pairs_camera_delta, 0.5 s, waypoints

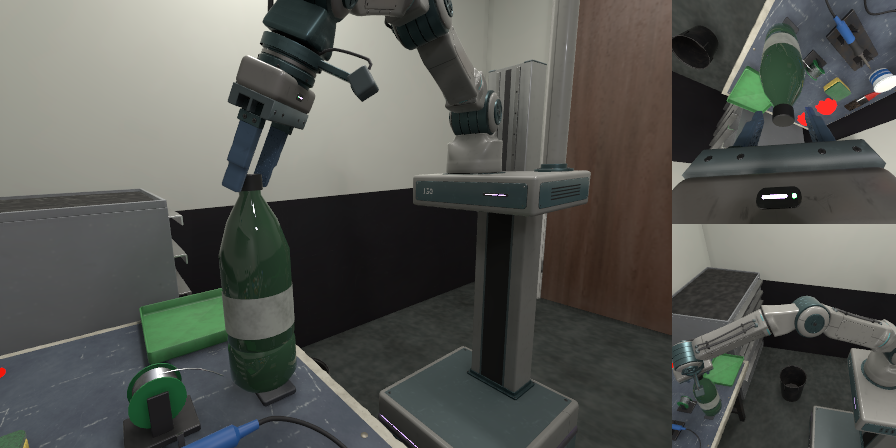R -103 -56 387, -40 88 26, -21 19 -96, 60. Camera 1028, -4 -98 -18

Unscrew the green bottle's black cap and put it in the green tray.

position x=+0 y=+1 z=+0 rotation rx=-0.2 ry=+0.0 rz=+0.3 grip=-40
